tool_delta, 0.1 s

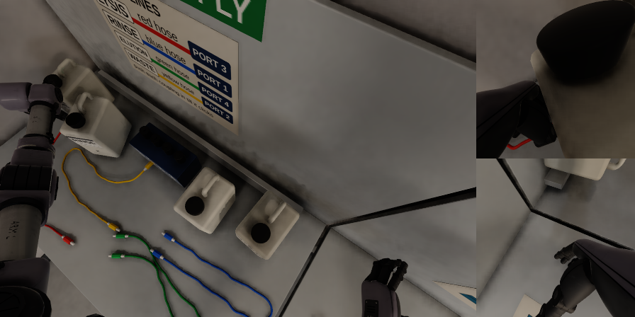R 375 587 -98, 93 33 13, -17 9 98, 96, tips 15 -12 123, 26 105 124, 5 106 125, -16 106 122, -40 102 103. L -641 703 449, 28 96 5, 88 -24 -40, 8, tips 14 -34 124, 21 -57 125, 5 -58 125, -12 -43 56, -28 -40 51. Base. Head 18 68. Camera 1615, 0 93 37, 100 0 0

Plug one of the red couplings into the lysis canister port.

R499501501500500500500t500500500i500500500r500500500 L512502501500501500492t507465483i498521490m500518490r500500500l500500500 B500500500
